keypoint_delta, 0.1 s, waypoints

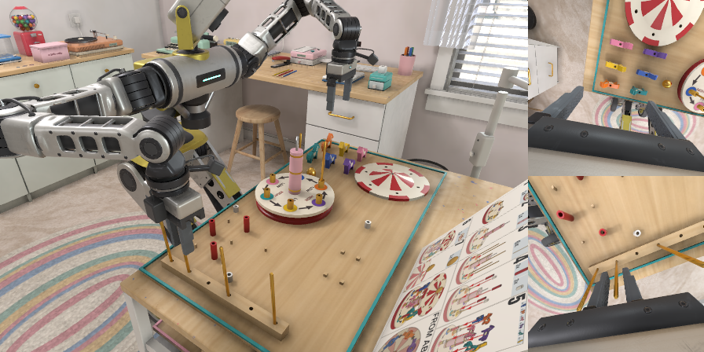R -148 429 502, 5 100 1, 71 -2 -71, 24. L 231 342 1063, 0 100 0, -56 0 -83, 110. Base. Camera 527, 0 50 87, 100 0 0

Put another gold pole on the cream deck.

R499499501519500481485501515 L500499500 B500500500
